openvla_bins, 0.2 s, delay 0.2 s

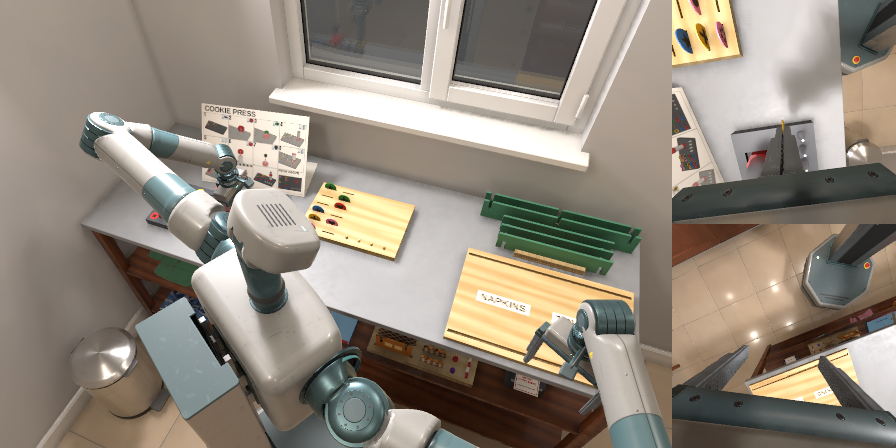R 460 328 1001, 4 64 77, -60 -60 53, 128. L -326 -27 1632, 4 64 76, -37 72 -58, 1. Base. Camera 1330, -4 -64 -77

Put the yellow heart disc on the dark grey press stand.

128 128 128 128 128 128 255 93 116 139 128 127 128 1 128 128 128
